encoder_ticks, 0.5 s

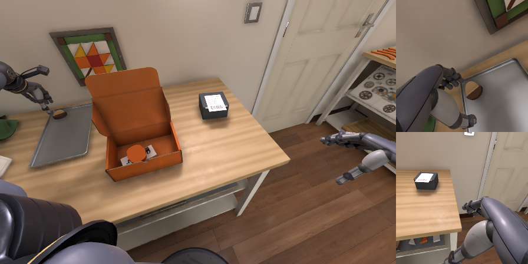R joints 40 77 -35 123 91 -46 35, 474 -214 159, -3 57 -82, 97 23 12, 96, tips 15 -12 123, 21 106 124, 4 106 125, -13 106 121, -28 104 102. L joints 103 90 -106 55 79 -53 22, 401 825 89, 0 -1 -100, -60 -80 1, 70, tips 15 -4 124, 21 -90 126, 4 -90 125, -12 -90 122, -27 -91 108. Torso joints 623. Base. Camera 124 30 514, 63 25 -73, 37 -93 0
2503,2922,1644,3447,3088,1525,2442,96,15,-12,123,21,106,124,4,106,125,-13,106,121,-28,104,102,3216,3076,837,2669,2952,1451,2298,70,15,-4,124,21,-90,126,4,-90,125,-12,-90,122,-27,-91,108,623,0,0,2048

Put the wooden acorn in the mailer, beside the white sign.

2502,2924,1645,3448,3090,1526,2441,95,15,-12,123,21,105,124,4,107,125,-13,106,121,-28,104,103,3112,2944,808,2442,3147,1531,2175,70,15,-4,124,21,-90,126,4,-90,125,-12,-90,122,-27,-92,108,623,0,0,2048
